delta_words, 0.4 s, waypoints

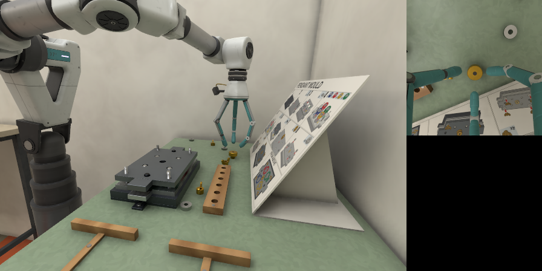R 107 188 657, 0 100 -1, 93 0 37, 46, tips 0 -30 200, 25 15 200, -25 15 200. Base. Camera 1066, 0 24 97, 100 -2 0

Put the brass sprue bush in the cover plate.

R right 1 down 35 tipaway 0 open 1t500500500i500500500m500500500 B500500500
